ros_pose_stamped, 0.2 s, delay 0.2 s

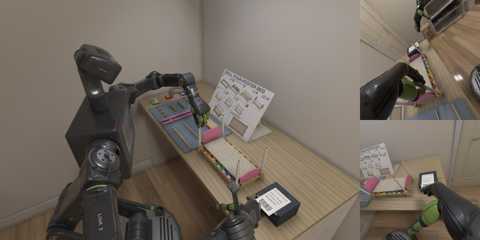R 448 -287 180, -25 71 -66, 97 18 -18, 96, tips 15 -12 123, 21 106 124, 4 106 125, -13 107 122, -28 104 102. L 406 156 193, 2 -3 -100, -45 89 -4, 5, tips 15 -36 124, 23 -55 125, 6 -56 125, -10 -40 63, -21 -39 58. Base. Camera 271 -718 839, 4 82 -57, 99 -10 -7
right_pose: {position: {x: 0.4483, y: -0.2867, z: 0.1798}, orientation: {x: -0.608, y: -0.678, z: -0.196, w: 0.364}}
right_gripper: {position: 0.0960}
right_thumb: {thumb_x: 0.0150, thumb_y: -0.0120, thumb_z: 0.1231}
right_index: {index_x: 0.0211, index_y: 0.1056, index_z: 0.1242}
right_middle: {middle_x: 0.0040, middle_y: 0.1063, middle_z: 0.1253}
right_ring: {ring_x: -0.0125, ring_y: 0.1067, ring_z: 0.1216}
right_little: {little_x: -0.0281, little_y: 0.1044, little_z: 0.1022}
left_pose: {position: {x: 0.4064, y: 0.1555, z: 0.1925}, orientation: {x: -0.233, y: 0.972, z: -0.019, w: 0.005}}
left_gripper: {position: 0.0049}
left_thumb: {thumb_x: 0.0153, thumb_y: -0.0359, thumb_z: 0.1241}
left_index: {index_x: 0.0234, index_y: -0.0550, index_z: 0.1253}
left_middle: {middle_x: 0.0062, middle_y: -0.0565, middle_z: 0.1253}
left_ring: {ring_x: -0.0096, ring_y: -0.0403, ring_z: 0.0635}
left_little: {little_x: -0.0209, little_y: -0.0392, little_z: 0.0575}
base: {forward: 0.0000, left: 0.0000, turn_left: 0.000}

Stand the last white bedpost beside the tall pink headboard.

right_pose: {position: {x: 0.4481, y: -0.2868, z: 0.1799}, orientation: {x: -0.608, y: -0.678, z: -0.196, w: 0.364}}
left_pose: {position: {x: 0.4065, y: 0.1558, z: 0.1823}, orientation: {x: -0.234, y: 0.972, z: -0.016, w: 0.007}}
left_gripper: {position: 0.0000}
left_thumb: {thumb_x: 0.0154, thumb_y: -0.0392, thumb_z: 0.1230}
left_index: {index_x: 0.0231, index_y: -0.0539, index_z: 0.1249}
left_middle: {middle_x: 0.0061, middle_y: -0.0542, middle_z: 0.1242}
left_ring: {ring_x: -0.0096, ring_y: -0.0403, ring_z: 0.0636}
left_little: {little_x: -0.0206, little_y: -0.0392, little_z: 0.0574}
base: {forward: 0.0000, left: -0.0001, turn_left: 0.000}
